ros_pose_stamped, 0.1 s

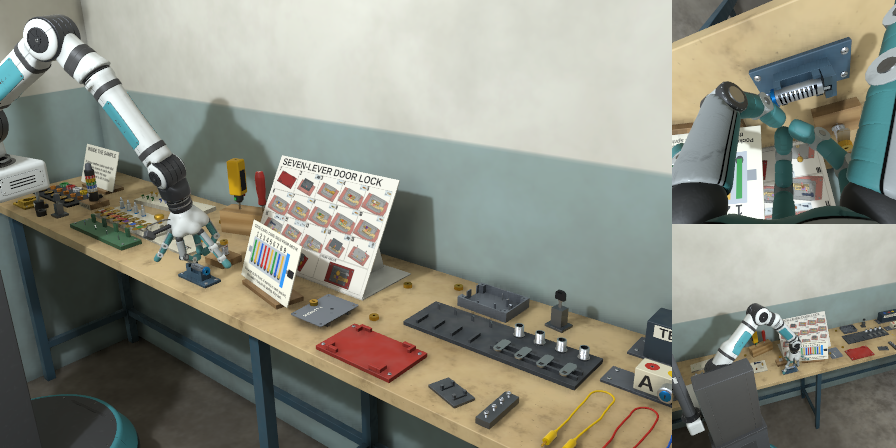R 269 -537 73, 25 -5 -97, 96 14 24, 8, tips 0 -11 132, 112 -36 130, 7 10 133, -7 9 133, -108 -36 133. Base. Camera -876 -1740 750, 77 53 -35, 55 -83 -5
pose: {position: {x: 0.2687, y: -0.5370, z: 0.0731}, orientation: {x: 0.651, y: 0.748, z: 0.066, w: 0.111}}
gripper: {position: 0.0079}
thumb: {thumb_x: 0.0000, thumb_y: -0.0115, thumb_z: 0.1322}
index: {index_x: 0.1116, index_y: -0.0364, index_z: 0.1303}
middle: {middle_x: 0.0074, middle_y: 0.0101, middle_z: 0.1328}
ring: {ring_x: -0.0073, ring_y: 0.0094, ring_z: 0.1326}
little: {little_x: -0.1083, little_y: -0.0356, little_z: 0.1332}
base: {forward: 0.0000, left: 0.0000, turn_left: 0.000}

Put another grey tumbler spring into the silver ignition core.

pose: {position: {x: 0.2737, y: -0.5292, z: 0.0831}, orientation: {x: 0.648, y: 0.751, z: 0.067, w: 0.111}}
gripper: {position: 0.0075}
thumb: {thumb_x: 0.0000, thumb_y: -0.0113, thumb_z: 0.1318}
index: {index_x: 0.1131, index_y: -0.0369, index_z: 0.1287}
middle: {middle_x: 0.0073, middle_y: 0.0093, middle_z: 0.1327}
ring: {ring_x: -0.0069, ring_y: 0.0098, ring_z: 0.1328}
little: {little_x: -0.1123, little_y: -0.0366, little_z: 0.1292}
